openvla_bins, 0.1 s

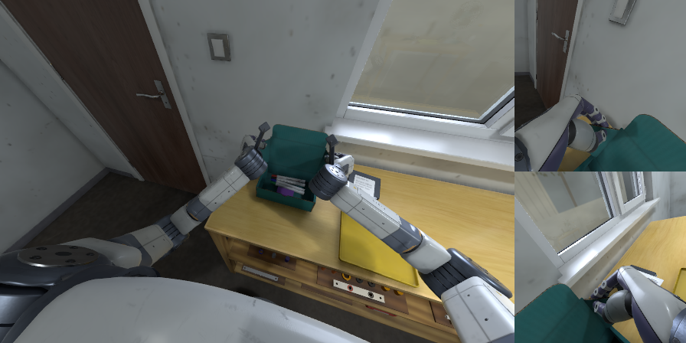R 264 -53 624, -9 -30 95, 99 -8 7, 0, tips 14 40 123, 25 50 126, 7 54 126, -10 43 56, -22 42 51. L 23 -111 676, 57 -13 81, 74 51 -45, 0, tips 14 -40 123, 23 -52 125, 7 -56 126, -10 -43 56, -22 -42 51. Base. Camera 628, 0 -66 -75

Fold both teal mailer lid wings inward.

122 132 127 130 129 128 1 128 128 128 128 128 128 128 128 128 128 128 128 128 128 128 131 133 125 130 129 125 0 129 128 129 128 128 128 128 129 127 128 128 128 128 128 128 128 128 128
